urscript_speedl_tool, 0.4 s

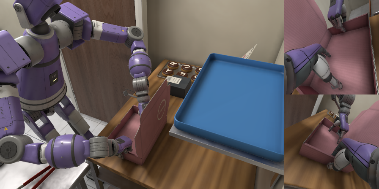R -113 796 592, 8 99 7, 59 -11 80, 3, tips 14 30 125, 17 53 123, 7 45 59, -11 43 55. L -20 805 753, 1 100 -1, -23 1 97, 67, tips 17 10 123, 15 -100 125, 6 -44 74, -10 -40 66. Base. Camera 818, -3 62 79, 100 4 0

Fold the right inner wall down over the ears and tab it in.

speedl(in_tool([-0.005, 0.003, -0.060, 0.01, 0.00, -0.02]), a=5) # right
rq_move(152) # right
set_thumb([-0.004, -0.097, 0.009]) # right
set_index([-0.007, 0.090, 0.009]) # right
set_middle([-0.002, -0.005, 0.017]) # right
set_ring([0.001, -0.006, 0.017]) # right
speedl(in_tool([-0.001, 0.000, -0.049, 0.00, 0.00, 0.00]), a=5) # left
rq_move(95) # left
set_thumb([0.000, 0.000, 0.000]) # left
set_index([0.000, 0.000, 0.000]) # left
set_middle([0.000, 0.000, 0.000]) # left
set_ring([0.000, 0.000, 0.000]) # left
set_base([0.000, 0.000, 0.000])
